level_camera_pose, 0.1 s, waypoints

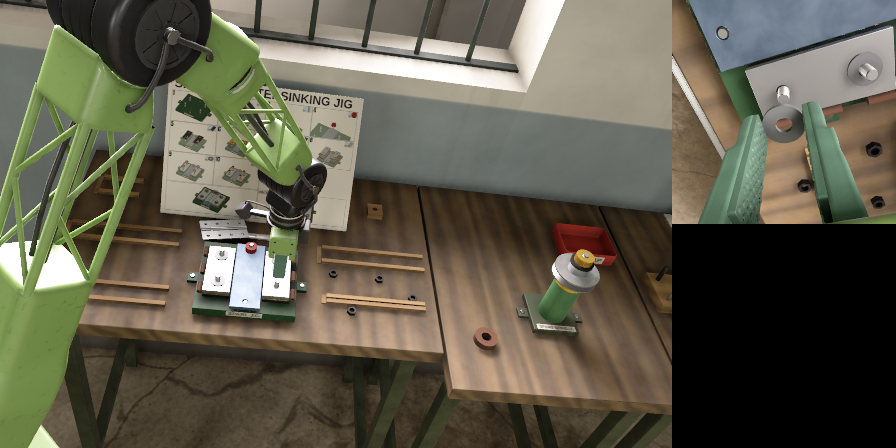R 29 913 827, 0 100 0, 2 0 100, 26. Base. Camera 1003, 11 68 73, 99 -15 0
R507728457500600500502500600026 B500500500

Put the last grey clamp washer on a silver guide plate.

R507737457500600500502500600014
